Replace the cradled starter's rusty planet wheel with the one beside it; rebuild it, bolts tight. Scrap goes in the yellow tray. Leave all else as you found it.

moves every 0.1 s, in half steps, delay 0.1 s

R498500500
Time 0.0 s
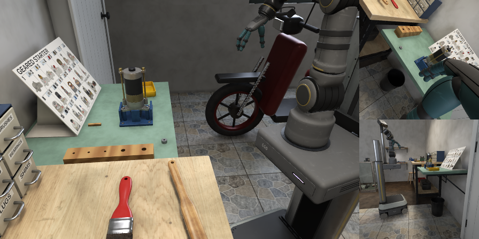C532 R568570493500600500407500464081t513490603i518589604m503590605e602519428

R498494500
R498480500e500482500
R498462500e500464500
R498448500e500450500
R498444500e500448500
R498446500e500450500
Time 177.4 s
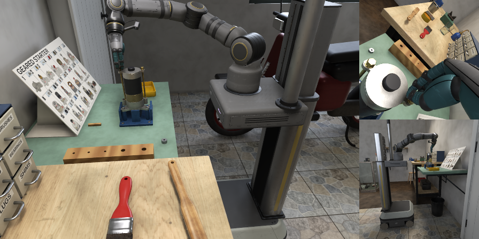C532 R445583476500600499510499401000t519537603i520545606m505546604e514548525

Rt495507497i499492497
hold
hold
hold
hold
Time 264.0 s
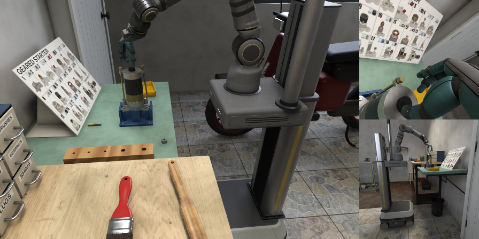C532 R453579477501600500430501571042t513517604i520584606m505558606e544508485

R488500501t500499500i500502500m500499500
R490500501t500506498i500496500m500495498
R490500501500498500500t500501500i500498500m500498500
R490500499i500493499m500499500
R488500499t500500501i500491499
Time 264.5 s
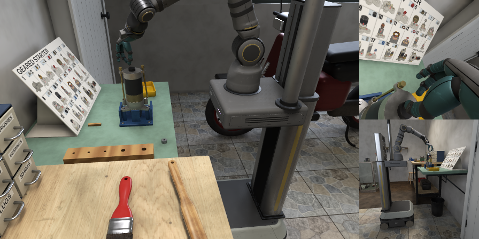C532 R451579476501600500430501571031t513523604i520582606m505552605e542509485

R488500501t500502500i500490499
R488500501t500503500i500489500
R490498501i500487500
R490498499i500488500e491504507
R490500499i500488500
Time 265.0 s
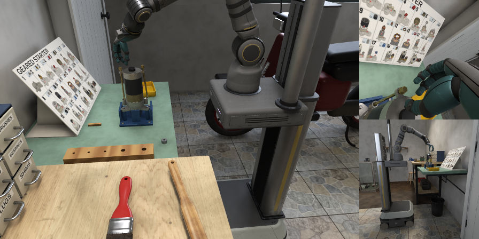C532 R448579476501600500429500571021t513525604i520565605m505553605e539509485

R488500501t500502499i500498500m500498499
R488500501500498502500t501512497i500497499m500494498
R490500501t500500501i500497500m500500501
R490500501t500501500i500497500m500499500
R492506501t501507497i499493499m500497498
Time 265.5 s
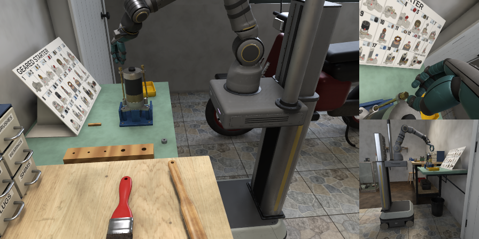C532 R446579476500600500429500570011t513530604i520557605m505551605e537510486

R492516501t500496500i500497500m500502500
R494520499
R498514500
hold
R500500502
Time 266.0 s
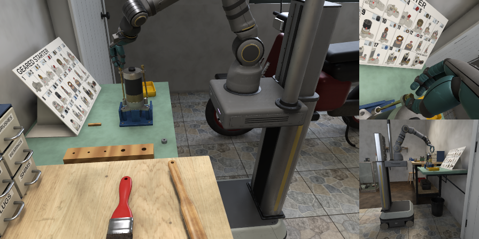C532 R445582476500600500429500570014t513526604i520553605m505553605e535511486

hold
hold
R500508502498494500500
R500516502498488498500
R500516502
R500512502500494500500t500501500i500498500m500498500
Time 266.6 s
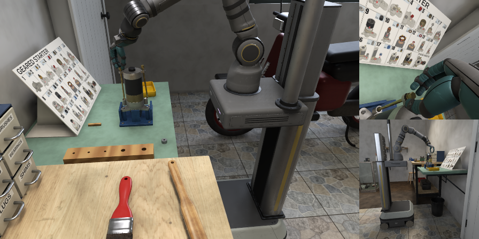C532 R445584476501600499426501567015t513525604i520553605m505553605e536511486

Rt500503500i500496500m500495500
Ri500496500
Rt500503500i500495500m500495500
Rt500503500i500495500m500495500
Ri500495500m500499500
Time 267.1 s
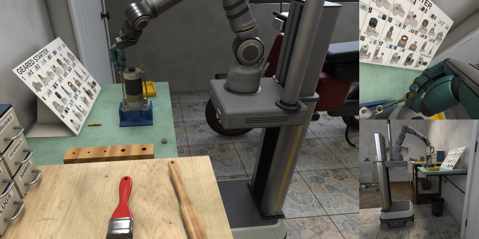C532 R445585476500600500425501566008t513528604i520549605m506548605e536511486

Ri500499499m500499499
Rt500508497i499497498m499496497
Rt501513495i499495497m499493496
Rt501510497m500495498
R500500500500508500500m500496499
R498500500500548500500
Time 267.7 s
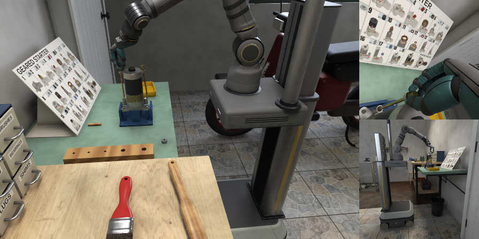C532 R445585476500600500425500566003t514530604i520547605m505545604e536511486

R498502500500594498500t500509497
R496502502500626498500t500511496i498495498m500496498
R498502502502622500500t501513495i498494498m500495498
R500500502502544500500t501514495
R500500500500454500500i499493498
